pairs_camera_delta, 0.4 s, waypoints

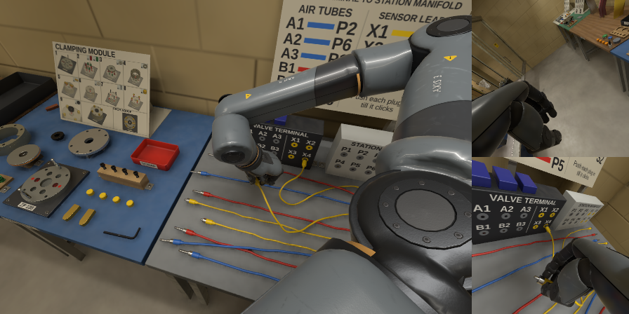R 58 59 613, -14 61 78, 94 -16 30, 7, tips 16 34 124, 24 57 125, 6 59 124, -14 43 57. L -542 232 -68, -1 67 74, 99 11 -9, 22, tips 16 -28 124, 25 -66 124, 6 -66 124, -13 -40 66. Base. Head -35 48. Camera 614, 0 -67 -74

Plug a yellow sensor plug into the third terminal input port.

R: position x=+53 y=+9 z=+20 rotation rx=-1.4 ry=+10.2 rz=+13.4 grip=-7 thumb thumb_x=+4 thumb_y=+22 thumb_z=-8 index index_x=-1 index_y=-14 index_z=-5 middle middle_x=+0 middle_y=-9 middle_z=-4 ring ring_x=+0 ring_y=+0 ring_z=+0 | L: position x=+0 y=+0 z=+0 grip=+1 thumb thumb_x=+0 thumb_y=+0 thumb_z=+0 index index_x=+0 index_y=+0 index_z=+0 middle middle_x=+0 middle_y=+0 middle_z=+0 ring ring_x=+0 ring_y=+0 ring_z=-1 | base forward=+0 left=+0 turn_left=+0.0
